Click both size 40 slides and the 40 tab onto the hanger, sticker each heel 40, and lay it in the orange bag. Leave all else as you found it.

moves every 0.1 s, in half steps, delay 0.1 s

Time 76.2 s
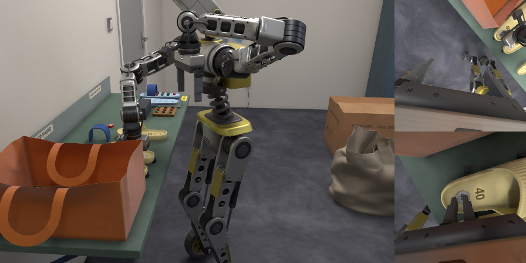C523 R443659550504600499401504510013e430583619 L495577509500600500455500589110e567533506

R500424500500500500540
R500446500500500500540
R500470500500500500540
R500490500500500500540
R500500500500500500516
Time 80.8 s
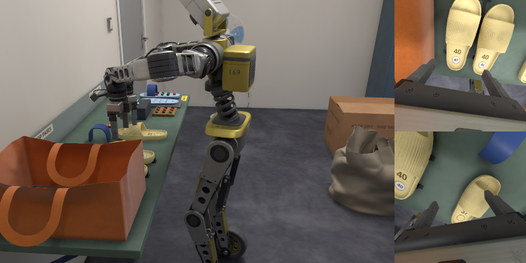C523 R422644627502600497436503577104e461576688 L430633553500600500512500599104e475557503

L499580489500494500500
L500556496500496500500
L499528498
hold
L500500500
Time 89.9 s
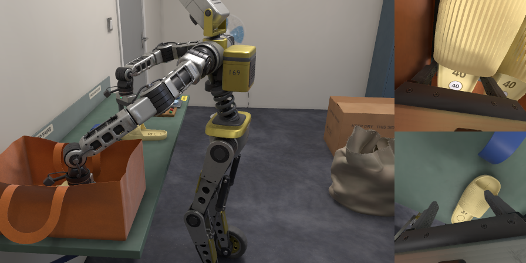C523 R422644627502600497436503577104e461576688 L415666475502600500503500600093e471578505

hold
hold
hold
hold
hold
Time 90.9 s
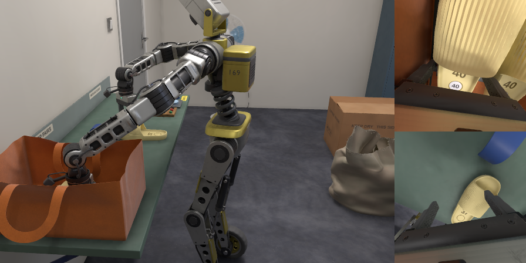C523 R422644627502600497436503577104e461576688 L415667475503600499503501600103e471579505

L500472500
L500446500
L500426500
L501416502
L499400503
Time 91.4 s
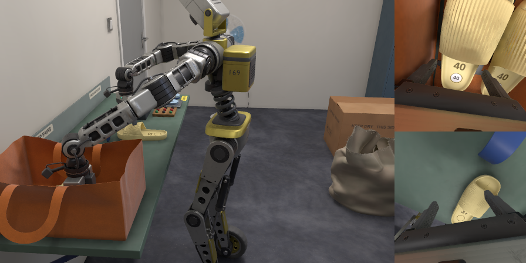C523 R422644627502600497436503577104e461576688 L415654475503600499503501600103e474567502

L500386504
L501376506
L501374506
L500374504
L500380504e512452507
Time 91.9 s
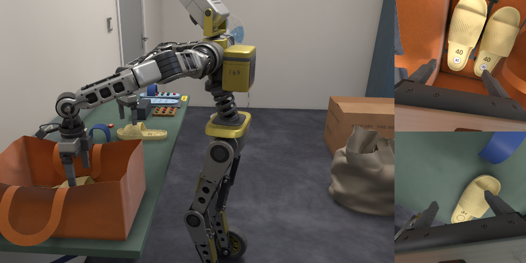C523 R422644627502600497436503577104e461576688 L415622477503600499503501600103e480550502

L500402504
L502432504
L501466502
hold
L499500498
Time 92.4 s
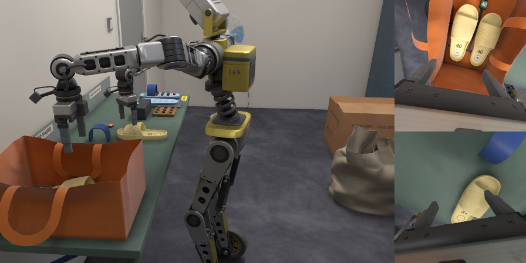C523 R422644627502600497436503577104e461576688 L416603478503600499503501600103e481544504

hold
hold
hold
hold
hold
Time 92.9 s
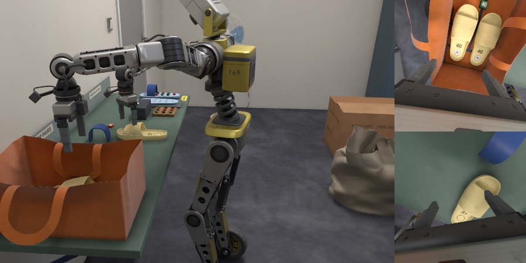C523 R422644627502600497436503577104e461576688 L416603477503600499503501600103e481544504

hold
hold
hold
hold
hold
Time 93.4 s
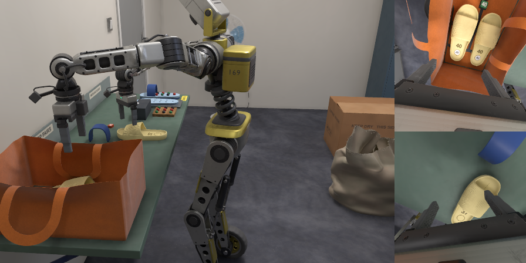C523 R422644627502600497436503577104e461576688 L416603477503600499503501600103e481544504

hold
hold
hold
hold
hold
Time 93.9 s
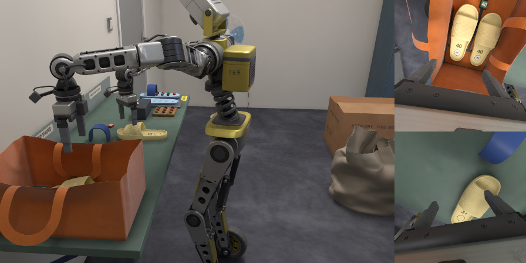C523 R422644627502600497436503577104e461576688 L416603477503600499503501600103e481544504

done
